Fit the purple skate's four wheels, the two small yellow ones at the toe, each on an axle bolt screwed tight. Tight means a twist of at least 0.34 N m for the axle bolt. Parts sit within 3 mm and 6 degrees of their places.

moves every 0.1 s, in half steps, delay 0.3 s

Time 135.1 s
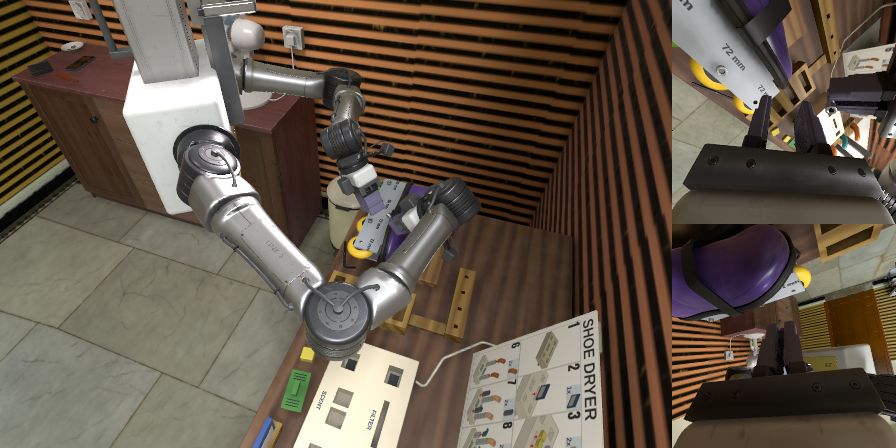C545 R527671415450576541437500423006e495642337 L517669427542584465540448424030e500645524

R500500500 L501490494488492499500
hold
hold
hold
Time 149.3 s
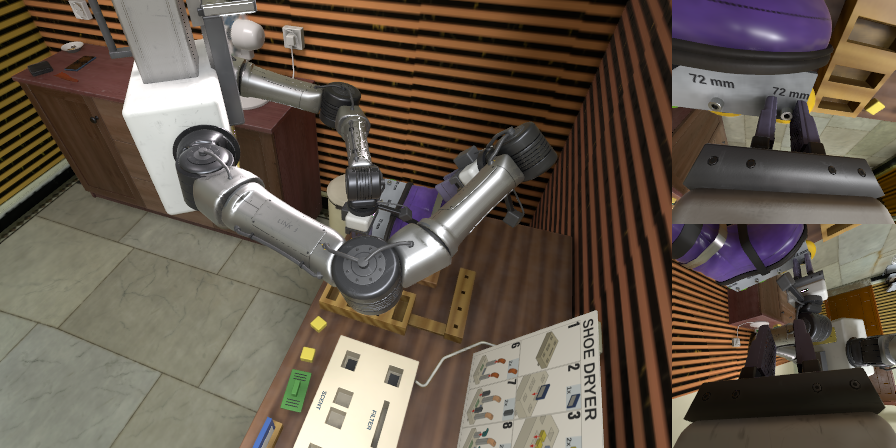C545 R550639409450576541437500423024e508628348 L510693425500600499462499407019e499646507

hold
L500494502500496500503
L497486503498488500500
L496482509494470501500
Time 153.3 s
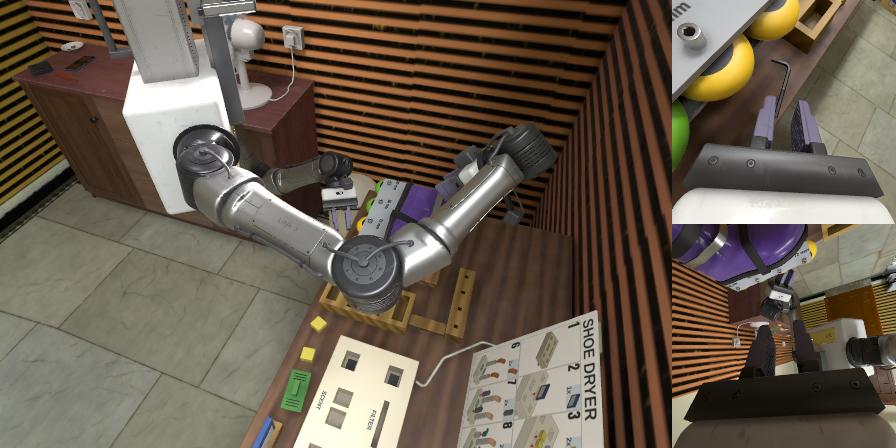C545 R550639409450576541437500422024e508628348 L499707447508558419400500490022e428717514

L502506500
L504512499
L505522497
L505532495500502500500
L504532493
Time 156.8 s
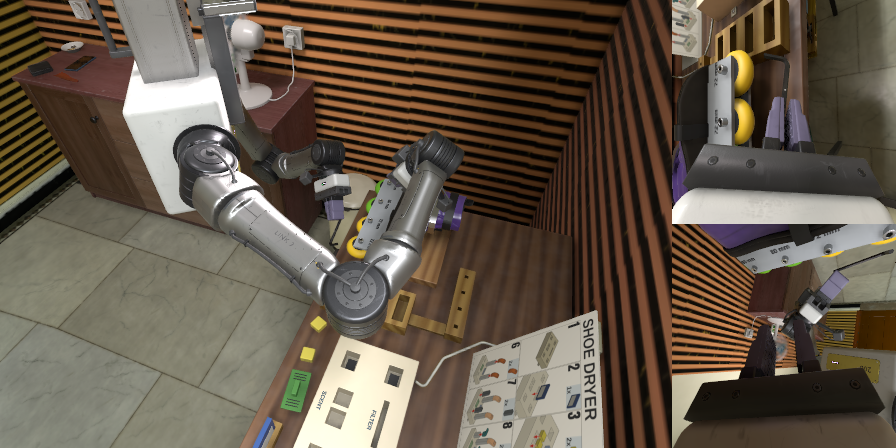C545 R530656442473574562433532433024e503639344 L494696448509561422443568547005e441713532

R498506508 L507458512516564419500
L513460515515564421500
R500500500500500498500 L516464518517566422500
L518466519519566422500
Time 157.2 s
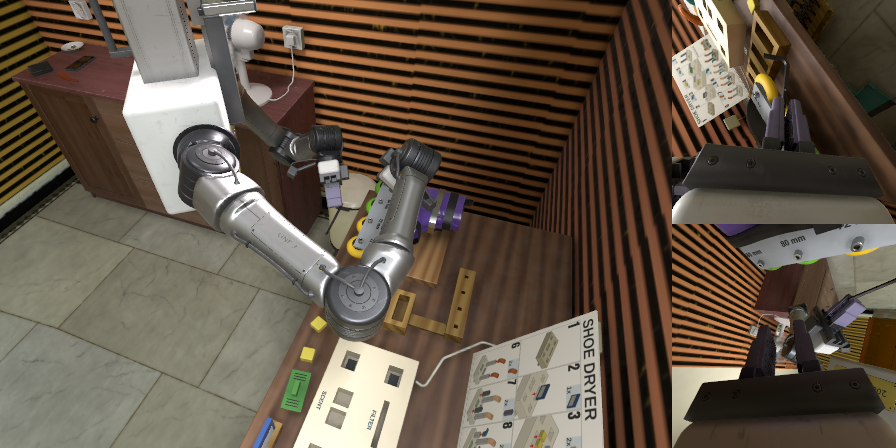C545 R527661450479571568433541437024e503642345 L494686450512564424514575565005e455704543

R500500500 L522466520519566420500
L525468523517566422500e540438541
L529470524518568424500e534438539
L533472526520568425500
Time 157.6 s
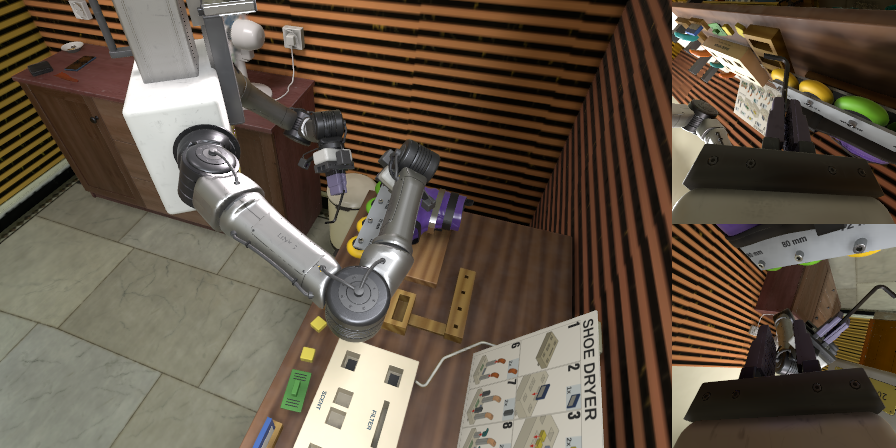C545 R527662450480571568434542438024e503643345 L497679454513566426578539549005e468691554

L535474527521568423500
L535476527521568423500
L535472525520568425500
L536470521522568427500
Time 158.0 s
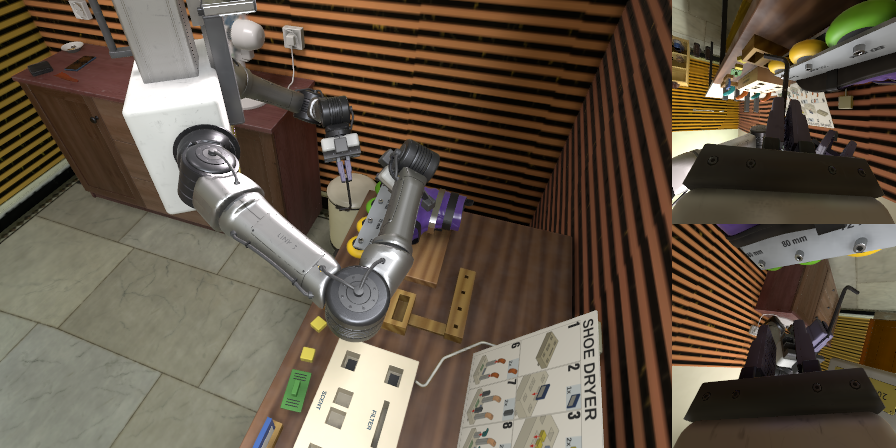C545 R527662450480571568434542438024e503643345 L503672458516568428598484506005e476677562

L536464513521566431500
L536458503519558439500
L530454489516544452500
L523458481512530468500
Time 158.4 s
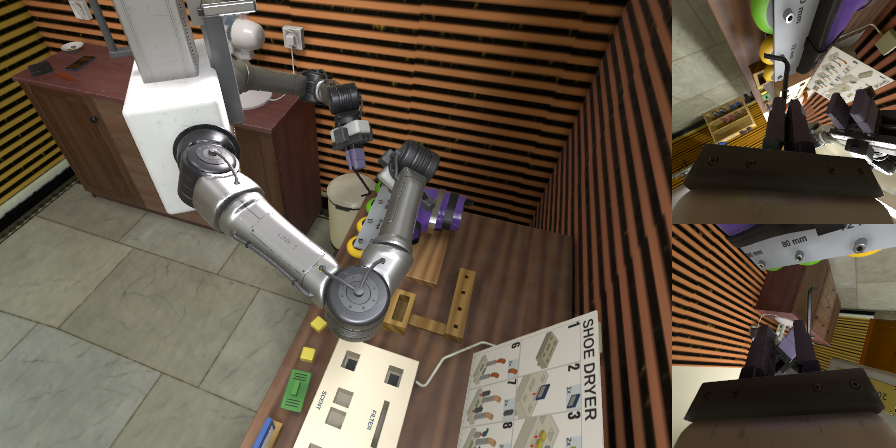C545 R527662450480571568434541438024e503643345 L510666464519569431567439457005e480664569

L515470481506516483500
L508480485
hold
L500496498500500500500
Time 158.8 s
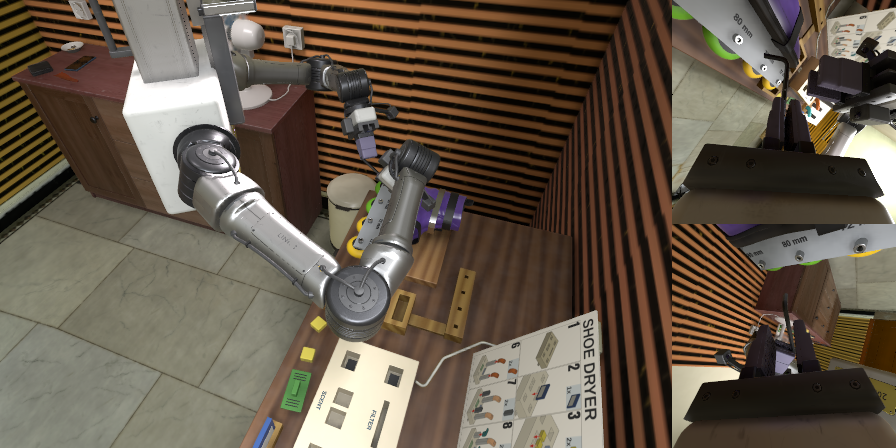C545 R527662450480571568434541438024e503643345 L517658462520571432524430433005e486653567

hold
hold
R501506506500500500492
R499514512
R497524520
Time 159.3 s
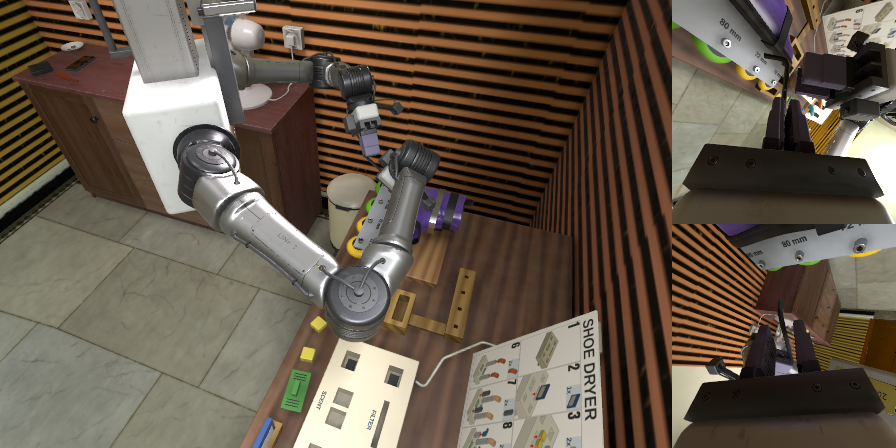C545 R527662450480571568434541438024e503643345 L518655460520571433520430432005e488651565

R496528524501498502500
R495522519
R497514514500500500500
hold
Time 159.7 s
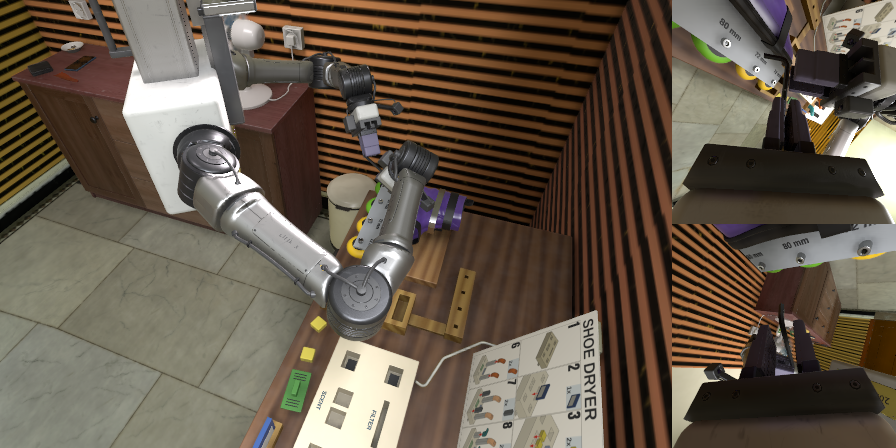C545 R527664453480571568434541438019e504644347 L518655460520571433520430432005e488651565

R500502502
hold
hold
R500500500500500500484
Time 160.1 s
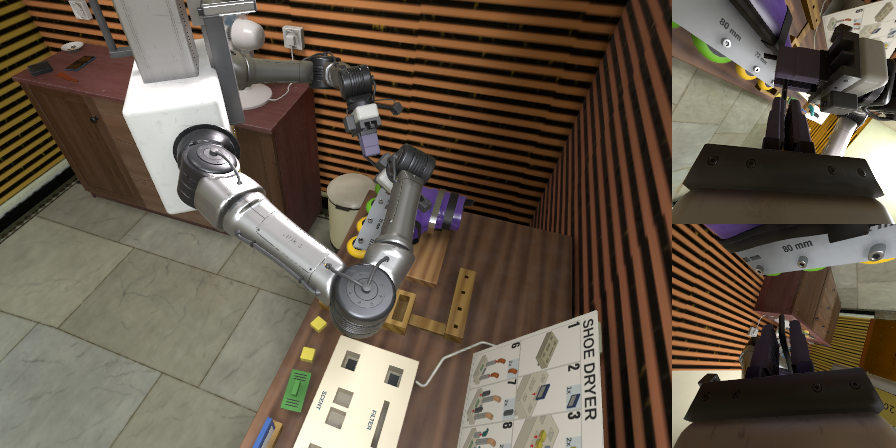C545 R526668456479570568434541437016e505646349 L518655460520571433520430432005e488651565

hold
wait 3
R500500500 L500500500500502500500
hold
hold
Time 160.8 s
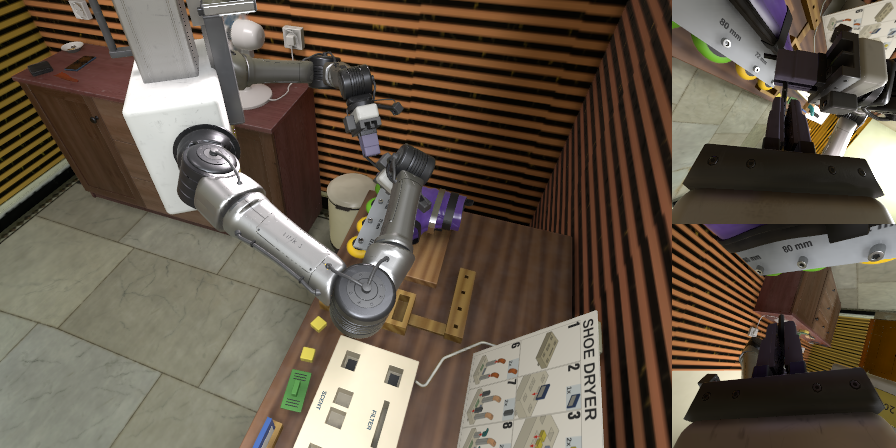C545 R526668456479570568434541437005e505646349 L518655461520571433520430432006e487651565

L498500500500500500519
hold
hold
L500500500
hold
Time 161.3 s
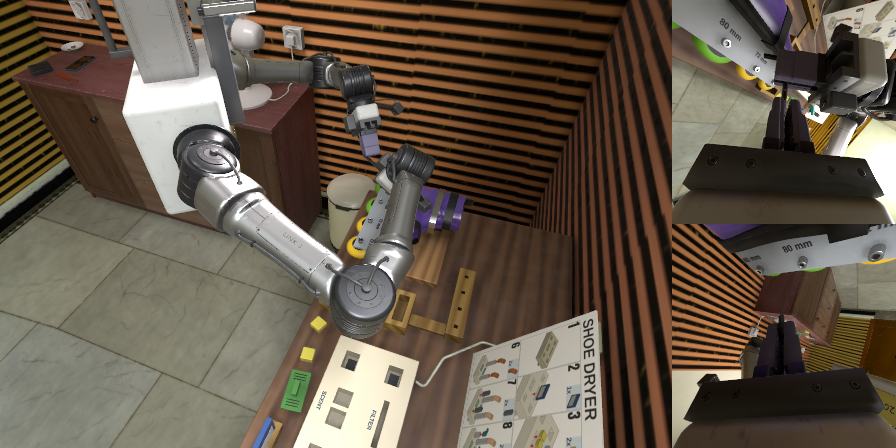C545 R526668456479570568434541437005e505646349 L518655461520571432520430432005e488651565

hold
hold
R499504494499498496500 L499494506
R495508486498492491500 L495486513
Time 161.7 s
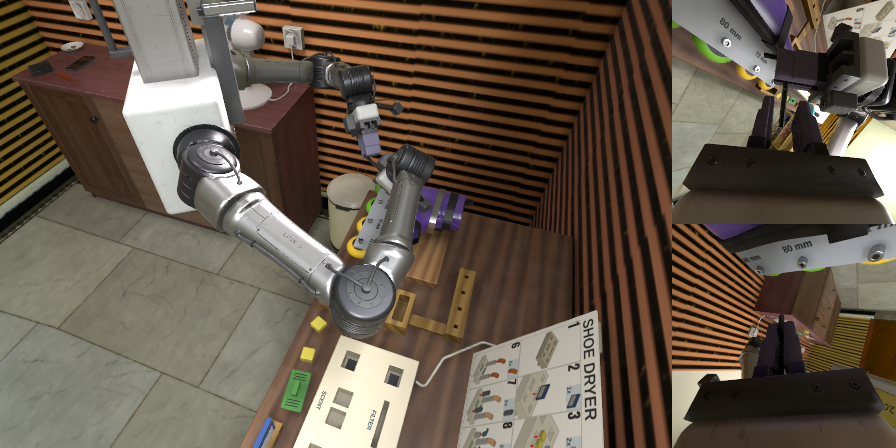C545 R526668456479570568434541437005e505646349 L518655460520571432520430432024e488651565

R487516470495480478500 L487474528
R478520454490468465500 L479462542
R468524439483452451500 L467448558
R458524428478436439500e470474464 L459438568
R453524423472424438500e470468464 L453436575
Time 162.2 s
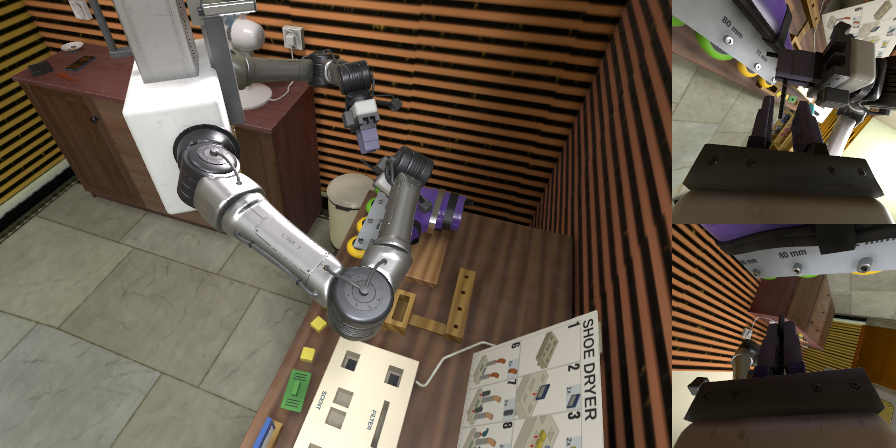C545 R525670453480573566442545432005e504646347 L517652463520571432520429432024e487649568

R451524422469420441500 L453436575
R454524427465416448500 L457442566
R461524433464414454500 L464452555
R472524448463420464500 L474466539
